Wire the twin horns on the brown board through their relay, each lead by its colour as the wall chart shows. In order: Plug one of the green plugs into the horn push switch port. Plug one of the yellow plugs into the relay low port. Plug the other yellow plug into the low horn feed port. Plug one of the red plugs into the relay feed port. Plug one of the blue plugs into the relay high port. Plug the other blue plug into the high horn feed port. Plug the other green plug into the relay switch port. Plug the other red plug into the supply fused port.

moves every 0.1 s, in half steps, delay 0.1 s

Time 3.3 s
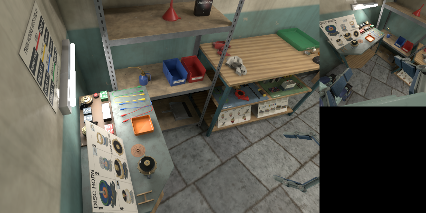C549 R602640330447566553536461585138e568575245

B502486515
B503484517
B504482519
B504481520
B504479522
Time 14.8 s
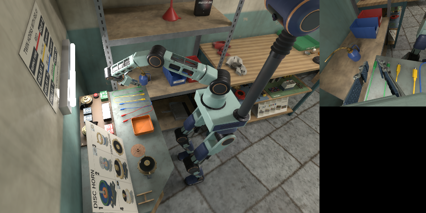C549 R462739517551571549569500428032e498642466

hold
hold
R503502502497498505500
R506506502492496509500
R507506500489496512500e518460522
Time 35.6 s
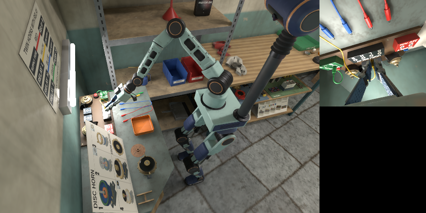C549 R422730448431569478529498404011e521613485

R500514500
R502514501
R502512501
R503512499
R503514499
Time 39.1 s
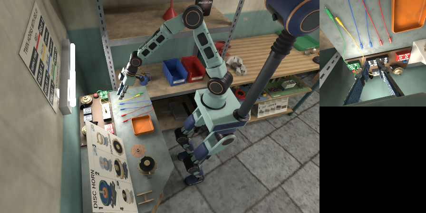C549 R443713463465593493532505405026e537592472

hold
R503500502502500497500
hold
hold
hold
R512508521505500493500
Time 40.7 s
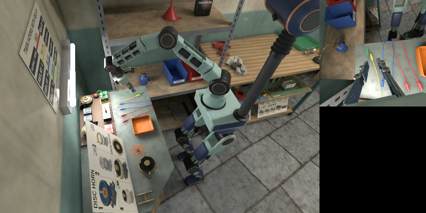C549 R459726489542586530552505414030e504626466

R514556522512496465500
R506546512508496478500
R502534504504498491500
R502518501
R502508501
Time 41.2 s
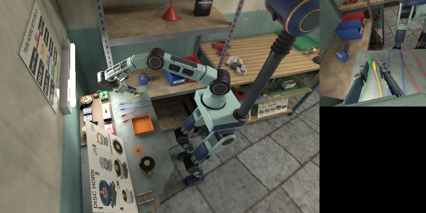C549 R461737493559571538554500416030e497645463

hold
hold
hold
R504516501501500498497
R508530503501500498493
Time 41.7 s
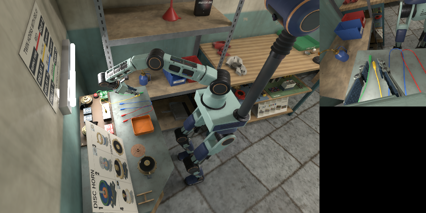C549 R462739494559571538554500416029e497645463

R508534503
R504528501
R502520501
R500510500
R502504497
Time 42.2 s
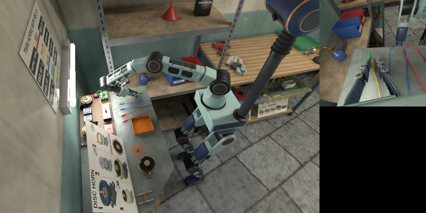C549 R463745494559571539555500416023e496649463

R505502493
R503502492
R502504497
R501506498
R500506500
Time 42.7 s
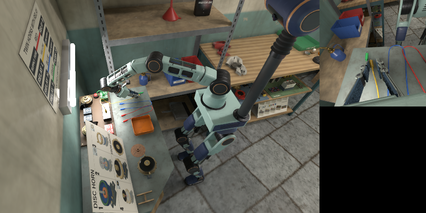C549 R464746493559571539555500416023e496649462

R500504500
hold
R500504500500500500476
hold
hold
hold
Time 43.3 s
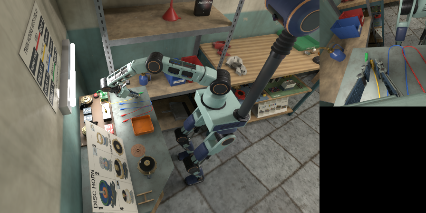C549 R464746493560570538554500416012e496649462

hold
hold
hold
R499494502
R499482502
R502462501
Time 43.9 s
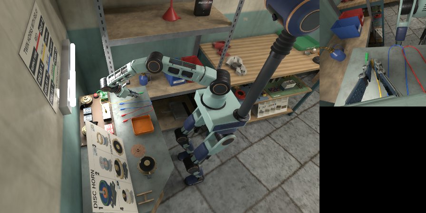C549 R463745493559571539555500416011e496648462

R503450499
R500466500
hold
hold
hold
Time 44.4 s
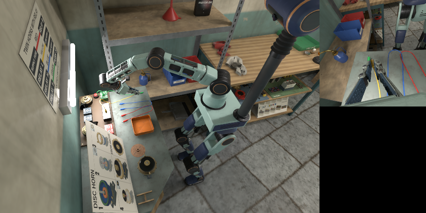C549 R463738493559571538554500416011e497643462

R493472495501500506500
R482444490501502513500e515450503
R461428476500504524500e522436500
R443430466500506532500
R429438458499506540500
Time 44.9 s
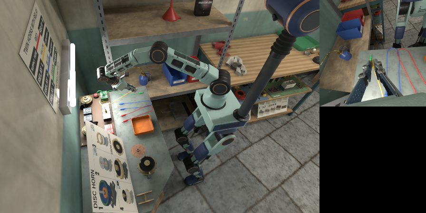C549 R456724488548579537552509415011e501631462

R421444455498508549500
R423454454495510553500
R420460454491512555500
R420468454489512555500
R420472454486512559500
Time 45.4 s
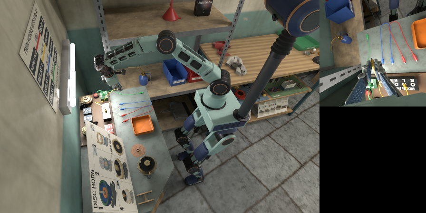C549 R434712476509595530534525409011e510614459

R423478454485512557500
R421484455481514555500
R419492456479512556500
R415498454477512555500
R415508451475510551500
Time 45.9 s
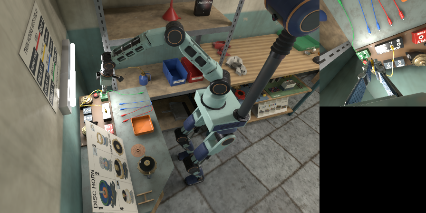C549 R413709463463592515509520402011e517605458

R413522450474510548500
R417544455475508543500
R425562458476506539500
R447576471481504531500
R470576484488502521500
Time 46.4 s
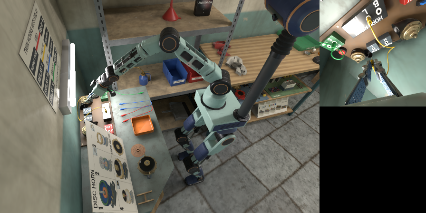C549 R392721451433574500498499400011e509615453

R488558492495500511500
R497540498498500503500
R502522501
hold
R500504500
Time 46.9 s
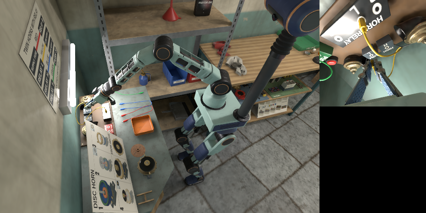C549 R391730451429571499498496400011e505620451

hold
hold
hold
hold
R503508499498500503500
R504514498495500504500
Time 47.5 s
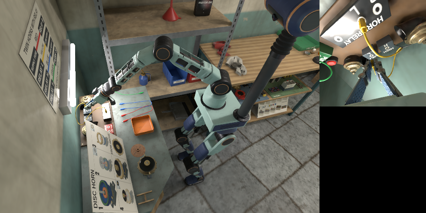C549 R391730450429570498498495400011e505621451

R501516498
R498512499
R500510500
R500512500
R500514500
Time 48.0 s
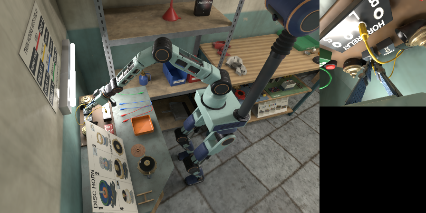C549 R391733450428569497498494400011e504623451

R500516500
R500518500
R500522500
R503524499499500497500
R503526499
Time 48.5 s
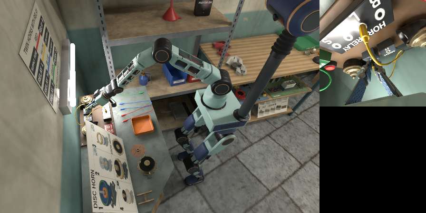C549 R391734450427568497498494400011e503623450

R503528499
R503530499
R503524499
hold
hold
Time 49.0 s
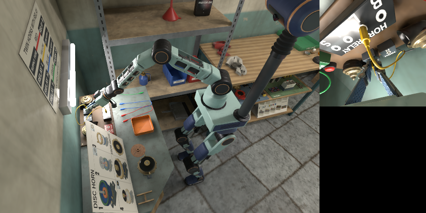C549 R391735450426568497498494400011e503624450

R503516499
R502508501
R500500500
R500496500
R500494500
hold
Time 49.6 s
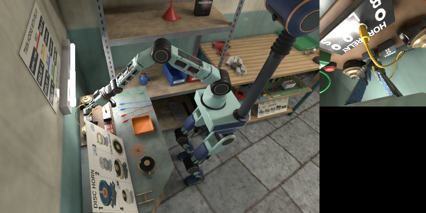C549 R391735450428570497498494400011e503624451

hold
R500496500499500502510
hold
hold
hold
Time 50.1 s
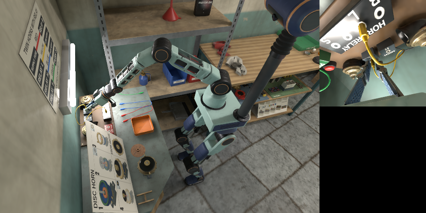C549 R391734450428569497498493400021e504623451

R510492500
R526472501
R545450502
R564434503
R572430501508492498500
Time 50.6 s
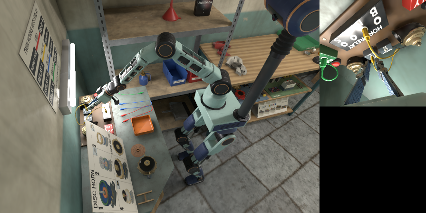C549 R400724451428569497498493400021e511612451

R570438500520476499500e558428494
R563454500533462501500e553444498
R553470500543452501500e541460504
R545482502548446501503e533470506
R540488501548444501500e526476501
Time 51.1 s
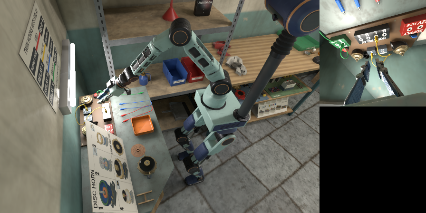C549 R416712451428569493532525409022e524597450

R540494501549442502504e522482493
R537496499548442504500
R534502499550442505500
R533506498549442507500
R533508498549442507503
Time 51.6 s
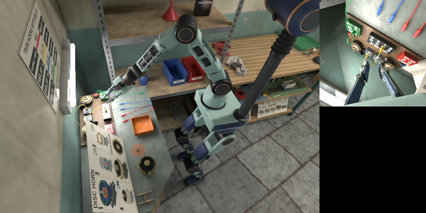C549 R426712451430570487569560459026e528594446

R530510502548444509500
R529514500548444509500
R529518500546442510500
R527518499548440511500
R529520500548440511500
